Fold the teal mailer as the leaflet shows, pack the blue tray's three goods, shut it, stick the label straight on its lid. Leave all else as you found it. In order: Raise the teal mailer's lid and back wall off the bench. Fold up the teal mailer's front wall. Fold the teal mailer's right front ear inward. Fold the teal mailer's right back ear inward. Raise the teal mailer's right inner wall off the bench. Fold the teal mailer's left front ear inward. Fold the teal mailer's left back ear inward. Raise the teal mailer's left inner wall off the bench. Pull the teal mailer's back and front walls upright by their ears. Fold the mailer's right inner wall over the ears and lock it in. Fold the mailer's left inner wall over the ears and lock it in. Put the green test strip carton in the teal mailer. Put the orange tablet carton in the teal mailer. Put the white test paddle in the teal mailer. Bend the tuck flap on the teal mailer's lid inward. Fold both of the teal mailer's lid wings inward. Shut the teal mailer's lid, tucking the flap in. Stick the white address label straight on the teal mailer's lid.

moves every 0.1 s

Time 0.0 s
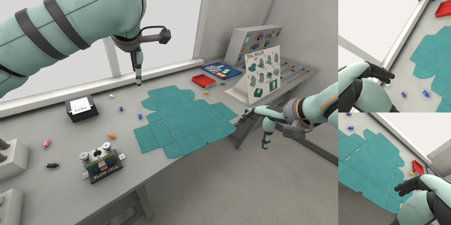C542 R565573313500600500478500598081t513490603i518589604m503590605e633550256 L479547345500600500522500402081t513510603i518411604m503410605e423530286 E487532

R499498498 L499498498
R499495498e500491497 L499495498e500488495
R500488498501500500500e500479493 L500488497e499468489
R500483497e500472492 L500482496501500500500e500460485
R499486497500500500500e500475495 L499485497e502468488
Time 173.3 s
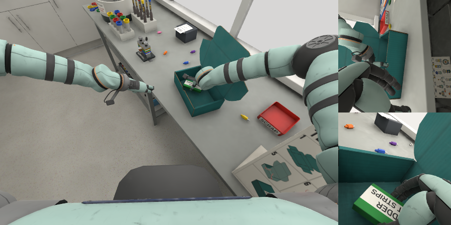C559 R534635373473595514544500590045t513511604i518569605m504569605e583548311 L473617348509586551400507506029t512481605i518440605m503440605e400533297 E499555

R501509499
R500505499
R500502499
hold
hold
Rt500506500i500497500m500497500
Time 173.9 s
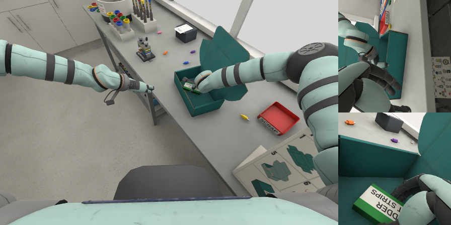C559 R534639373473595514544499590045t513511604i518569605m504569605e583551311 L473617348509586551400507506029t512481605i518440605m503440605e400533298 E499555

Rt500501500i500501500m500500501
Rt500499500m500501500
Rt500499500i500502500m500502500
Rt500498500i500502500m500503500
Rt500498500i500503500m500504500
Rt500494500i500504500m500507500
Rt500496500
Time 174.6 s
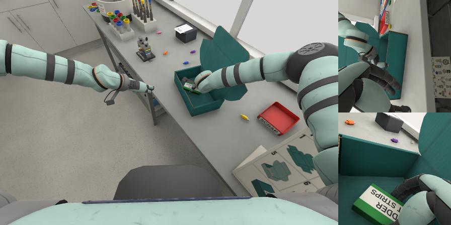C559 R534639373473595514544499590053t512507605i518573605m504572605e583551311 L473617348509586551400507506029t512481605i518440605m503440605e400533298 E499555

Rm499507500
hold
hold
hold
hold
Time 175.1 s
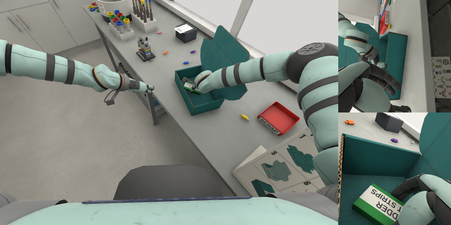C559 R534639373473595514544499590059t512504605i518574605m503577605e583551311 L473617348509586551400507506029t512481605i518440605m503440605e400533298 E499555

Rm500501501
hold
Rm500500501
Rm500499501
R500494499t500497500i500503500m499501500
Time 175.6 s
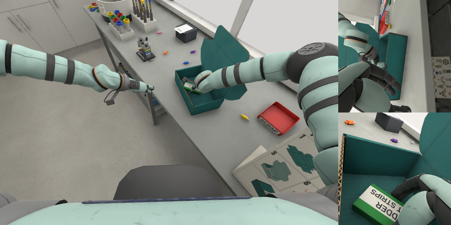C559 R534639373473595514544499590060t512504605i518574605m504578605e583551311 L473617348509586551400507506029t512481605i518440605m503440605e400533298 E499555

R500485499
R500472499m500500499
R500461498e505471498
R501454495500499500500m501499500e508465495
R503449490500498500500e513463491
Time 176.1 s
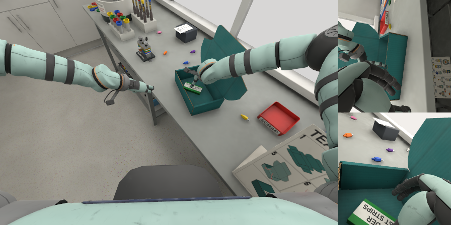C559 R534623372473595514544499590063t512501605i518577606m503578605e586539309 L473617348509586551400507506029t512481605i518440605m503440605e400533298 E499555

R507450481499496500500e521463485
R512457470499493500500e529467478
R514461462500491500500e534471473
R515464458500490500500e534474469
R516464458499490500500
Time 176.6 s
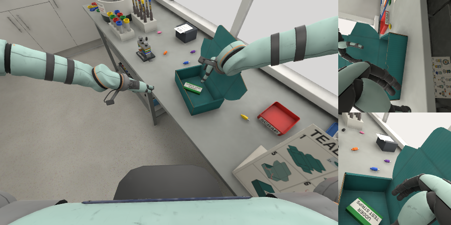C559 R540599356471595511531499595064t512501605i518577606m504578605e602521297 L473617348509586551400507506029t512481605i518440605m503440605e400533298 E499555

R516466457499490500500
R519467458499489500500
R524470459499489500500
R530474461499490500500
R537479464499491500500
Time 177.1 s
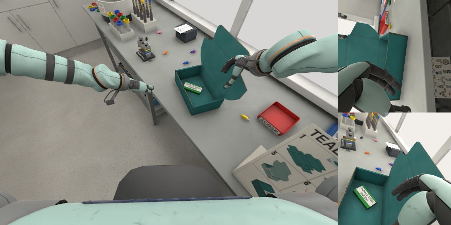C559 R552583334469595505513499599064t512501605i518577606m504578605e622515270 L473617348509586551400507506029t512481605i518440605m503440605e400533298 E499555

R542483466499491500500
R544486468499491500500
R546488470499491500500
R546488470499491500500
R535491477500493499500e502527454
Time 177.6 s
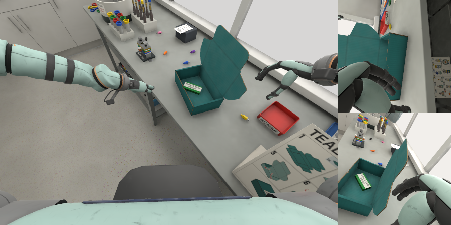C559 R576576317469595499496500600064t512501605i518577606m504578605e632530232 L473617348509586551400507506029t512481605i518440605m503440605e399533298 E499555

R516495488
R504498497
R500499500499500500500
R499499500
hold
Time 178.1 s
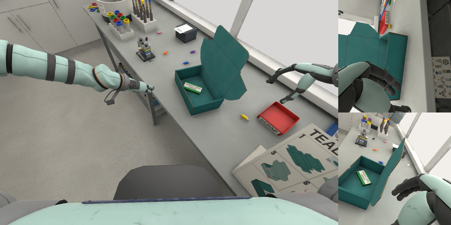C559 R581575314469595498493500600064t512501605i518577605m504578605e632534227 L473617349509586551400507506029t512481605i518440605m503440605e400534298 E499555

R501498499
R505499503502502500500
R513502510504504499500
R523504518506507498500e499493502
R533506523508509497500e499489501
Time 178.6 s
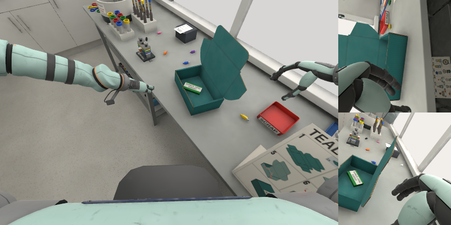C559 R587576319470595505499495600064t512501605i518577605m504578605e632532227 L473617349509586551400507506029t512481605i518440605m503440605e400533298 E499555

R543509526511509495500e499489501
R553511526513509492500e498487504
R560514523514507489500e498487506
R564516517514504487500e499490505
R564518509513500484500e499490508
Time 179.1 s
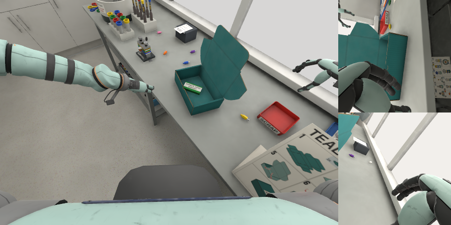C559 R613583333484595527510474596064t512501605i518577605m504578605e631526229 L473617348509586551400507506029t512481605i518440605m503440605e399533298 E499555

R562521500510494482500e499491510
R555525489506488482500e499494511
R549527479503485484500e500497511
R538532467497481487500e501500511
R531533458492480489500e501500511
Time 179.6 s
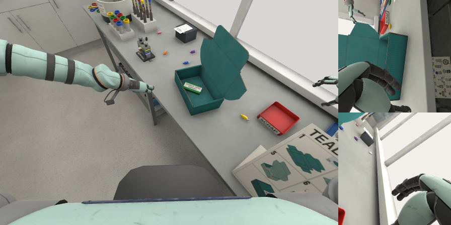C559 R646600326506592538477465591064t512501605i518577605m504578605e631523234 L473617348509586551400507506029t512481605i518440605m503440605e399533298 E499555

R524534450488480492500e501502510
R520531445485481496500e502504509
R516527443484483499500
R512521445484486501500
R509515451485489502500
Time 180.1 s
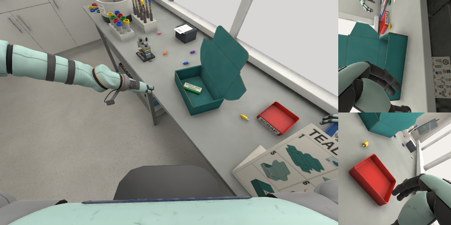C559 R657617296503599514445490583064t512501605i518577605m504578605e632525238 L473617349509586551400507506029t512481605i518440605m503440605e399534298 E499555

R507509461487493502500
R504504474491496501500
R501500487495498501500
R499499495
hold
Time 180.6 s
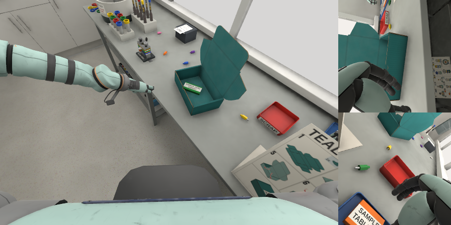C559 R659620284500600500439500579064t512501605i518577605m504578605e632526239 L473617349509586551400507506029t512481605i518440605m503440605e399534298 E499555

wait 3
R499498500
hold
hold
R500512498
R501526497
R501532497
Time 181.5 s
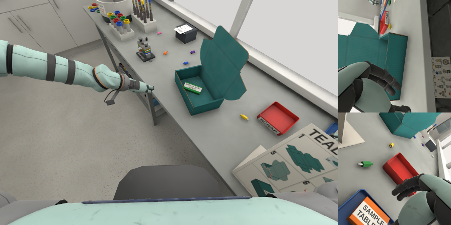C559 R660626283500600500439500579064t512501605i518577605m504578605e633531242 L473617349509586551400507506029t512481605i518440605m503440605e399534298 E499555

R501530498501499499500
R501521498
R500511498
R501503495
R503499493
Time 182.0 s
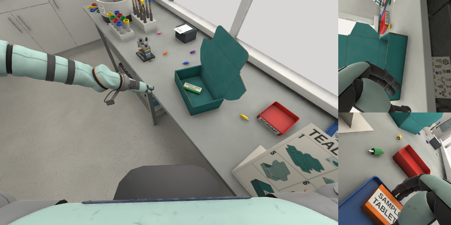C559 R661637282500600501438500579064t512501605i518577605m504578605e634539245 L473617349509586551400507506029t512481605i518440605m503440605e399534298 E499555

R504500493m500499500
R504501493
R503502495
R501503497
hold
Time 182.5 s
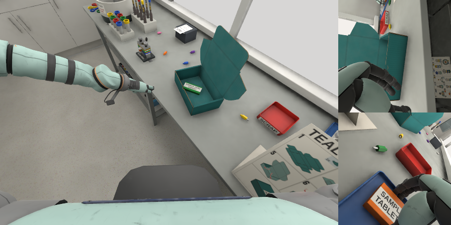C559 R663638280500600501438500579063t512501605i518577605m504577605e635541245 L473617349509586551400507506029t512481605i518440605m503440605e399534298 E499555

hold
hold
Rt500504500i500496500m500495500
hold
Rt500504500i500496500m500495500
Rt500504500i500496500m500495500
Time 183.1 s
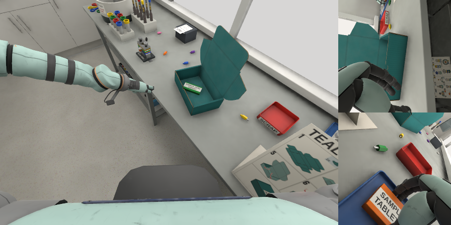C559 R663639280500600501438500579056t513505605i518574605m504573605e635541245 L473617349509586551400507506029t512481605i518440605m503440605e399534298 E499555

Rt500504500i500496500m500495500
Rt500504500i500495500m500495500
Rt500504500i500495500m500495500
Rt500504500i500495500m500495500
Rt500499500i499500500m499500500
Rt500504500i500498500m500499500
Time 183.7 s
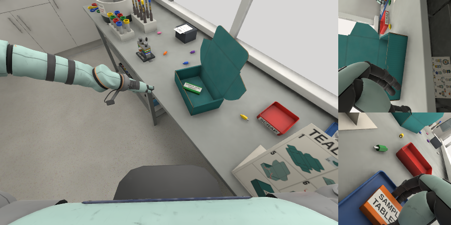C559 R663639280500600501438500579048t513507605i518568606m503567606e635541245 L473617349509586551400507506029t512481605i518440605m503440605e399534298 E499555

Rt500509499i500496499m500498499
Rt501512499i500493499m500496499
hold
Rt501512499i500492499m500494499
Rt500512499
hold
Rm500495499
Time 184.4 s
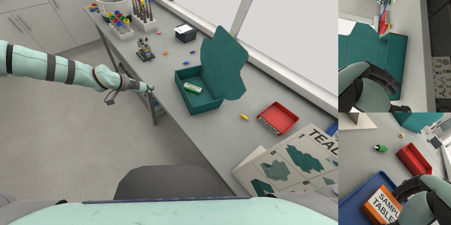C559 R663639280500600500438500579045t513509604i518567605m503566605e635541245 L473617349509586551400507506029t512481605i518440605m503440605e399534298 E499555

R499495499
R499489498
R499481499
R499473499
R499467499
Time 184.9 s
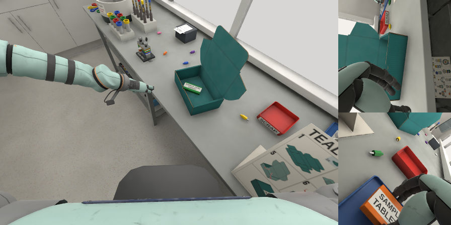C559 R663631280501600501438500579045t512509604i518567605m503566605e634535243 L473617349509586551400507506029t512481605i518440605m503440605e399534298 E499555

R499465499
R499473499
R499487499
R499496499
hold
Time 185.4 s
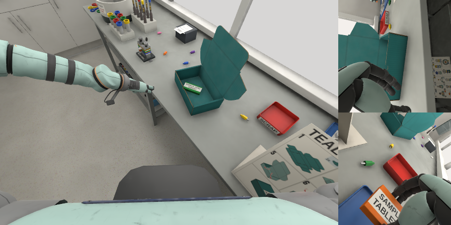C559 R663621280501600501438500579045t512509604i518567605m503566605e632528240 L473617349509586551400507506029t512481605i518440605m503440605e399534298 E499555

hold
R487494520502513499500
R475490541505527499500
R470487548506531498500
R471488546506529498500
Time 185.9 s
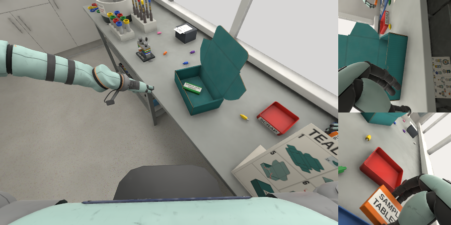C559 R655619294503600505466496594045t512509604i518567605m503566605e630521236 L473617349509586551400507506029t512481605i518440605m503440605e399534298 E499555

R478491533505522499500
R486494521503514499500
R490495515503510499500
R491495514503510500500
R491494514502510500500
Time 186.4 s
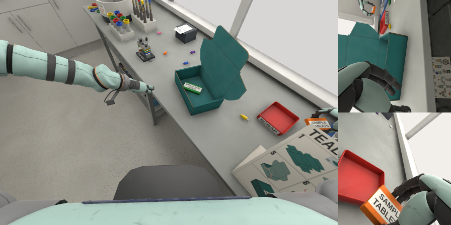C559 R647616308507599510494490599045t512509604i518567605m503566605e630520235 L473617349509586551400507506029t512481605i518440605m503440605e399534298 E499555

R490494514502509499500
R487494516502510499500
R483493519502513499500
R482490522502514499500e503509507
R482489523502514499500
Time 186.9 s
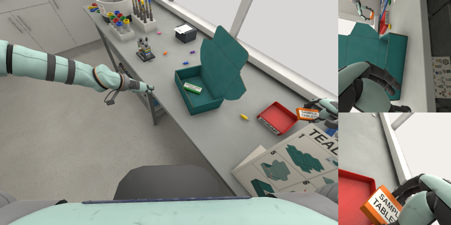C559 R640613318511599511517488598045t512509604i518567605m503566605e632527233 L473617349509586551400507506029t512481605i518440605m503440605e399534299 E499555

R477484525501516500500
R466474528499518501500
R459466523495517501500
R457460512491511503500
R458456501489506505500
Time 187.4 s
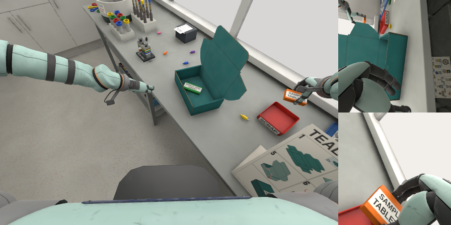C559 R622599329510600501544495590045t512509604i518567605m503566605e632526243 L473618348509586551400507506029t512481605i518440605m503440605e399534298 E499555

R460454494488502505500
R460455492487499506500
R460456492486499507500
R457459492486499507500
R453464493487498508500
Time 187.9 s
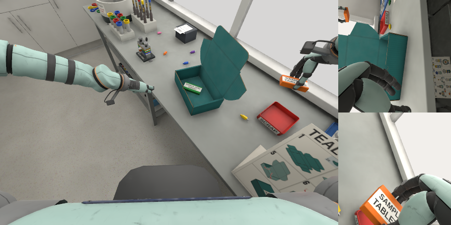C559 R599576325498597477544521587045t512509604i518567605m503566605e629521251 L473617349509586551400507506029t512481605i518440605m503440605e399534298 E499555

R448476494490498508500e488484528
R444491494493497508500
R456499495496498507500
R479501498
hold
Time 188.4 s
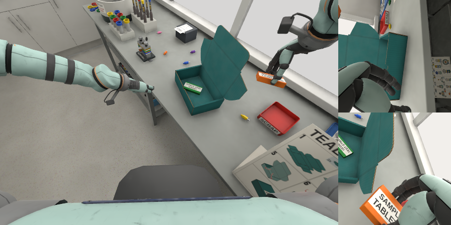C559 R576570322489593466538536585045t512509604i518567605m503566605e625515263 L473617348509586551400507506029t512481605i518440605m503440605e400533298 E499555

R501499499
hold
hold
R477510500501498503500
R455523502502497505500
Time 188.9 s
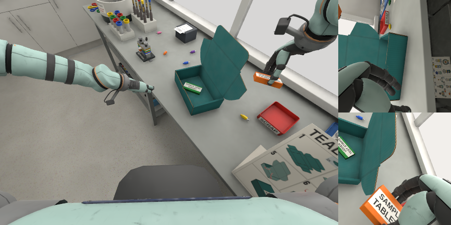C559 R572573323487593467536536586045t512509604i518567605m503566605e623515265 L473617348509586551400507506029t512481605i518440605m503440605e399533298 E499555

R451530508504497504500
R454534515507496502500
R460537521509496499500
R467539526511497497500
R472539531513498495500
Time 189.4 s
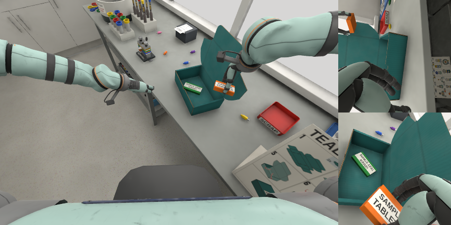C559 R552590331488596476530527591045t512509604i518567605m503566605e611519288 L473617348509586551400507506029t512481605i518440605m503440605e400533298 E499555

R475539534515498494500
R476540535515498493500
R478541532514498493500e464530532
R486545519509498496500e472533523
R495547505e485534513
